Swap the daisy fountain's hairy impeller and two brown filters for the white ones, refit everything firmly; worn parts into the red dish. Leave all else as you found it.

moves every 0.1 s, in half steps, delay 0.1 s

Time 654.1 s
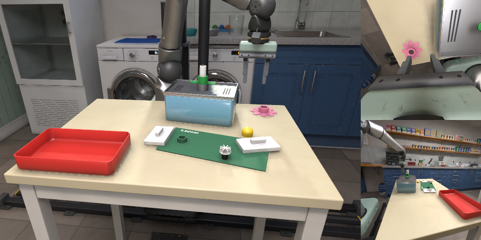C524 R557561464501600500404501527050e497481529

R421430491
R412442489
R404458489
R399474488
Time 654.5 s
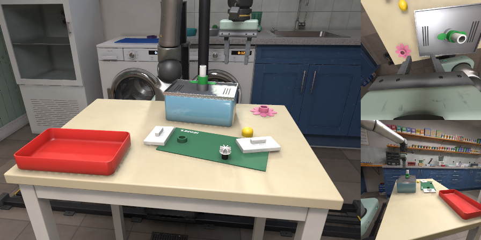C524 R540545462501600500404501527050e492479539

R401482488
R419496491
R449516495
R474522497
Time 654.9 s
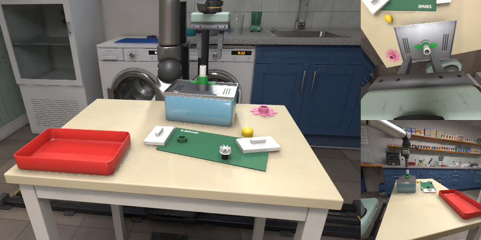C524 R519541460501600500404501527050e488478545

hold
hold
hold
hold
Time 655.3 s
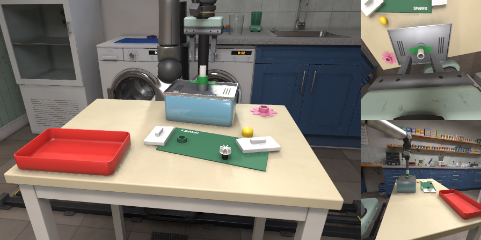C524 R515544459500600500404500527050e488478545

R502530499
R502558499
R502566499
R501558502
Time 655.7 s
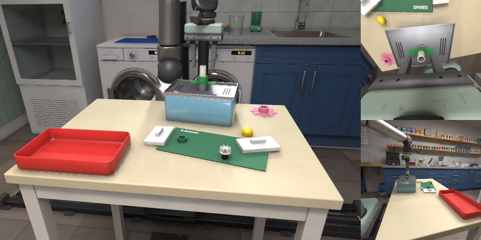C524 R516550459500600500404500527050e488478544

R501534502
R500510500
hold
R500500500500500500460
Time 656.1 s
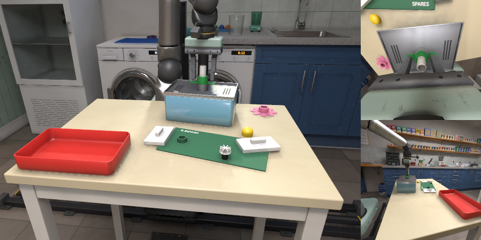C524 R516558459500600500404500527050e488478543

R500500500500500500460
R500500500500500500465
hold
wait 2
R500472500
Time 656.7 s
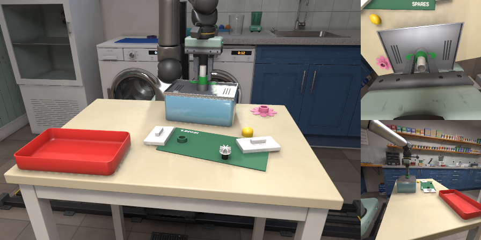C524 R516558459500600500404500527031e488478543

R500442500
R500416500
R499408498
R499428488500506500500
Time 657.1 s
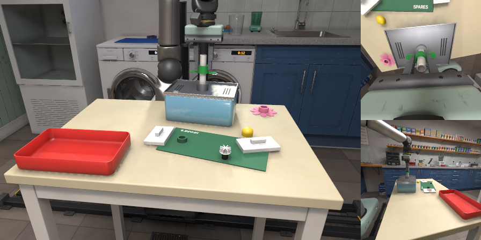C524 R516547459500600500404500527031e488478545

R496464472500512500500
R495512445502518499500
R494548425500524500500
R492570417500528500500
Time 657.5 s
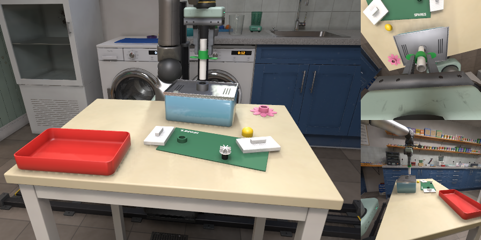C524 R515538453500600500407500535031e488478539

R493574421500528500500
R493576421498528501500
R496594416498528501500
R502614423499528496500
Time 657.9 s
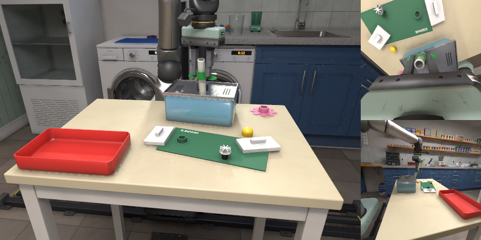C524 R512550435498600500416499555032e489483521

R503504495500500500500
R511452532498492499500
hold
hold
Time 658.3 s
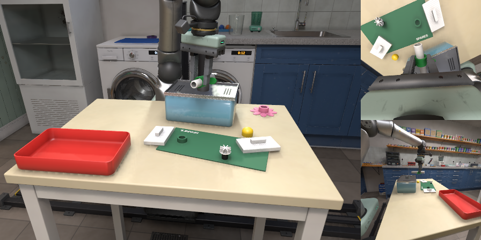C524 R511551432495600502419495558030e490485517

R501498504
hold
hold
hold
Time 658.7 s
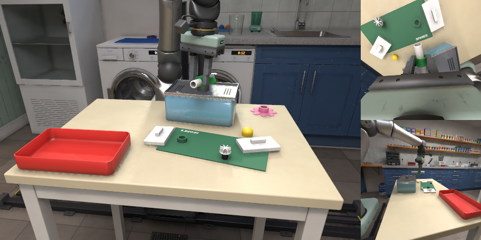C524 R511553431495600503419494558030e490486516

hold
R499500496500504500500
R502500491499508498500
R503502482499510498500
R503504474498514499500
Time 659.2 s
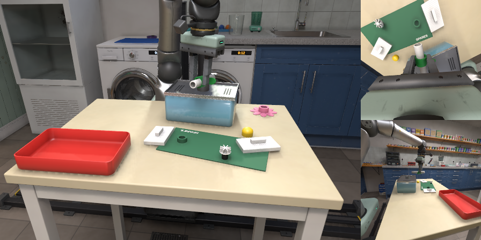C524 R511552430496600503421495561030e490486515

R503508464498518499500
R505510459497518497500
R505518457497518497500
R505526459495520497500
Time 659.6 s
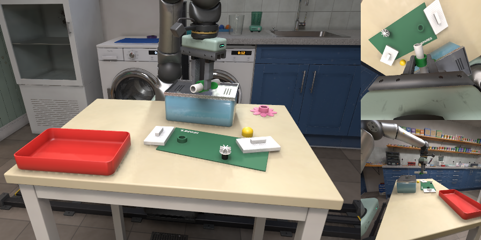C524 R512554422498600502429497570030e491489509

R505538465498518499500
R504544476498512499500
R502554483498508499500
R499558490
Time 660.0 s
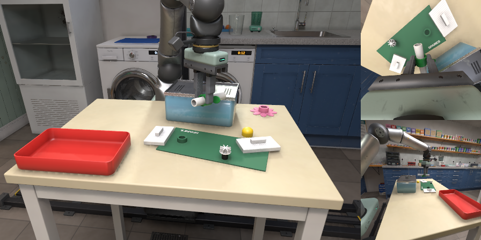C524 R513562415499600500438500579030e492493502

R500560494500502500500
R499558498
R499550498
R500540500
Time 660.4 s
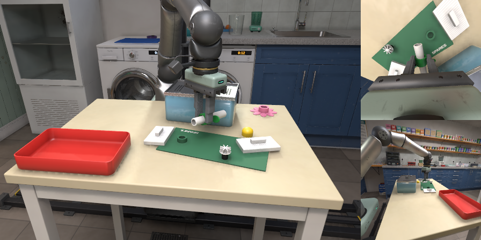C524 R513575413500600500440500580030e493495499

R500530500
R500522500
R500516500
R500512500
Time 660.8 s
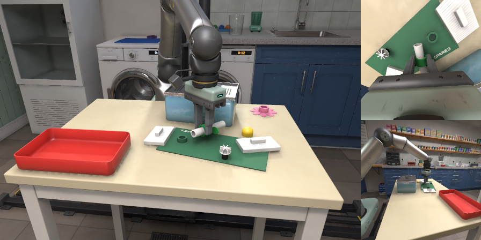C524 R513582413500600500440500580030e493497498

hold
hold
hold
R502500499
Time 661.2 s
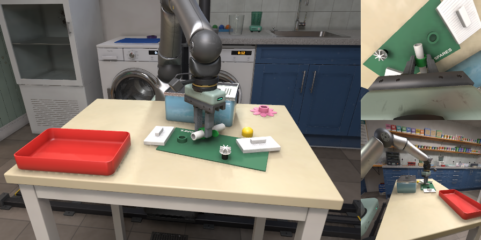C524 R513584413500600500440500580030e493497497

R502500499500500500522
R500500500
hold
hold
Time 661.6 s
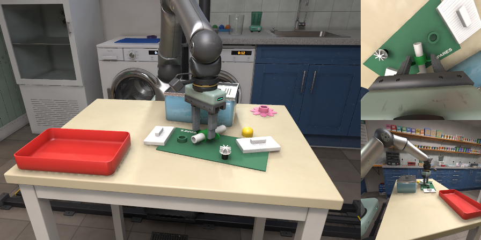C524 R513584413500600500440500580052e493497497

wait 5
R498500501
hold
hold
hold
R502502499509500487500
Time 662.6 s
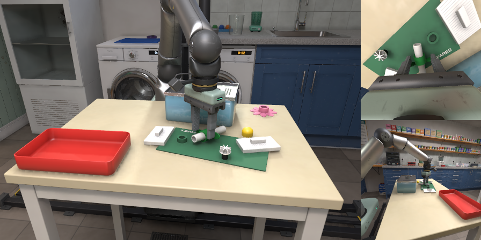C524 R513584413500600500440500580052e493497497

R501502498518498476500
R499504496522496473500
R502504499522496473500
R499504498522498473500
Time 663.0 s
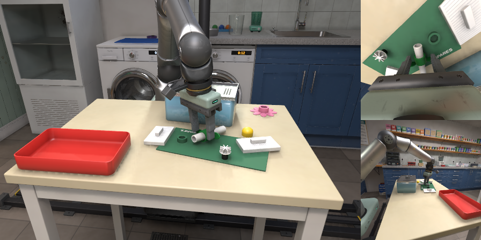C524 R513584413513599511439500579052e488501492

R501504498522498473500
R502504499520496474500
R500502500520496474500
R500502500522498475500
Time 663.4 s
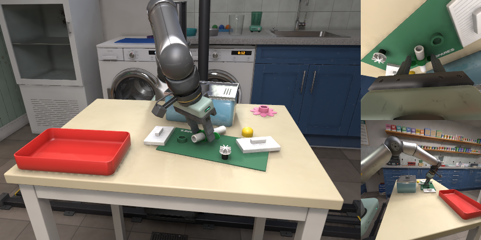C524 R513585413532591527437499577052e482509484

R502504501522498475500
R502504501522496473500
R501502502522496473500
R500504500522498473500
